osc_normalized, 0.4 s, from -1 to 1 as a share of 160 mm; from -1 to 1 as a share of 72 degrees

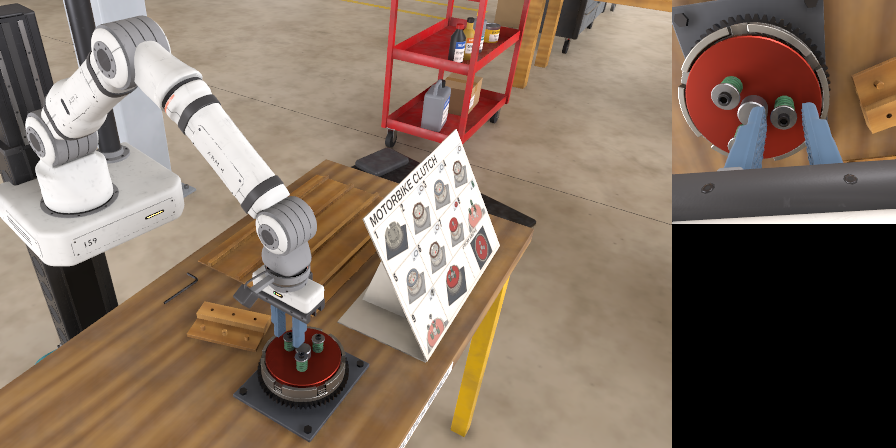R 703 52 103, -1 1 -100, -99 -15 1, 29. Base. Camera 1215 -395 803, -56 60 -57, 72 69 3

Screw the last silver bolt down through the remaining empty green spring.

[0.001, 0.002, 0.003, 0.004, -0.004, 0.624, 0.47, 0.000, 0.000, 0.000]
